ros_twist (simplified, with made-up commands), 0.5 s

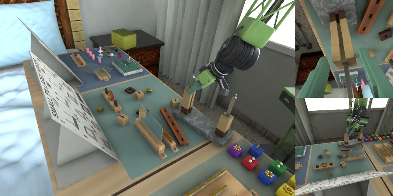R 716 33 149, 33 -40 -85, 77 63 0, 49. Base. Camera 957 686 585, -6 -80 -59, -100 4 4

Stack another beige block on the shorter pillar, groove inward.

twist: {linear: {x: 0.027, y: 0.084, z: 0.067}, angular: {x: 0.13, y: 0.13, z: 0.45}}
gripper: {position: 0.049}
cmd_vel: {linear: {x: 0.000, y: 0.000}, angular: {z: 0.000}}
